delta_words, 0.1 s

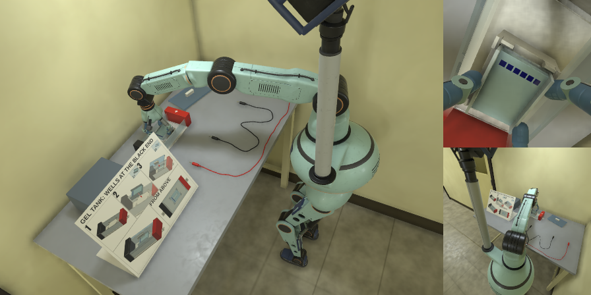R -369 1025 1063, 9 99 8, -88 5 48, 61, tips 0 -46 147, 28 21 144, -29 21 143. Base. Camera 1078, -7 74 67, 100 9 0

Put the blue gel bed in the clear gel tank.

R down 6 tipaway 0 close 15t500512498i498493499m504492498 B500500500
